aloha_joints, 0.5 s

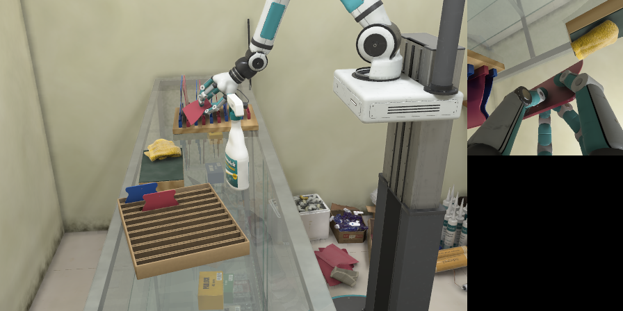R joints 29 31 127 -33 -30 -1, 602 -219 174, 76 -10 -65, 65 20 73, 0, tips 0 -7 147, 31 -9 150, 6 6 141, -6 6 142, -31 -8 150. Torso joints 966. Base. Camera 590 1444 696, -5 -92 -40, -100 7 -2
[0.505, 0.545, 2.221, -0.581, -0.532, -0.017, 0.00, 0.000, -0.007, 0.147, 0.031, -0.009, 0.150, 0.006, 0.006, 0.141, -0.006, 0.006, 0.142, -0.031, -0.008, 0.150, 0.966, 0.000, 0.000, 0.000]

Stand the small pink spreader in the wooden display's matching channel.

[0.628, 0.348, 2.204, -0.366, -0.030, -0.305, 0.00, 0.000, 0.006, 0.139, 0.030, -0.008, 0.150, -0.003, -0.003, 0.134, 0.002, -0.002, 0.135, -0.031, -0.007, 0.150, 0.966, 0.000, 0.000, 0.000]
